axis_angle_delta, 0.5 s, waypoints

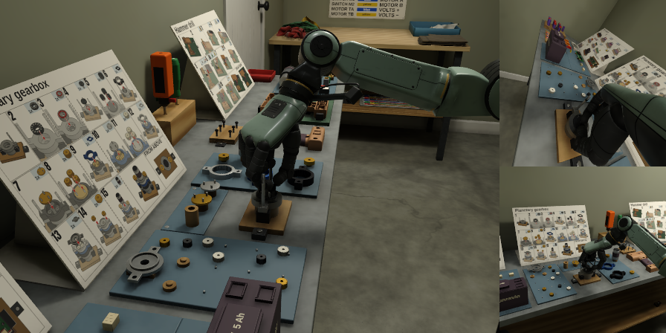R 562 -69 51, 6 4 -100, 87 49 7, 1, tips 22 40 129, 25 66 131, 8 54 76, -13 51 68. Camera 753 659 437, -19 -89 -42, -98 21 0

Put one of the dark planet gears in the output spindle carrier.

position: 0.0 0.0 0.0; gripper: 0.5; thumb: 0.0 -0.3 0.0; index: -0.1 0.5 0.0; middle: 0.0 0.0 0.2; ring: 0.0 0.0 0.2
